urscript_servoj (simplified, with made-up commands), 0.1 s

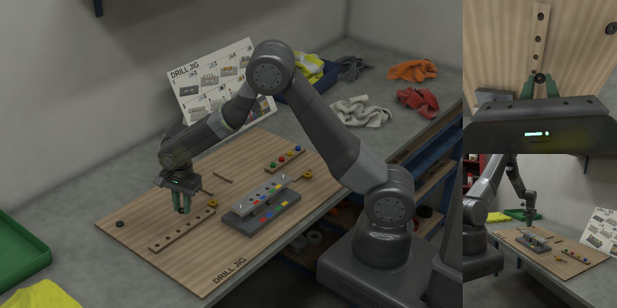R joints -30 51 79 0 50 -73, 567 222 81, 0 0 -100, 97 24 0, 22. Torso joints 481. Base. Camera -458 1136 1163, 56 -62 -55, -74 -68 0
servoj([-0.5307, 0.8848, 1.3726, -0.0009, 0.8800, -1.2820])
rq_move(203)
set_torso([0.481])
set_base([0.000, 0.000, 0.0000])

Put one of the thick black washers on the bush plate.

servoj([-0.5115, 0.7831, 1.5151, -0.0012, 0.8405, -1.3358])
rq_move(255)
set_base([0.000, 0.000, 0.0001])
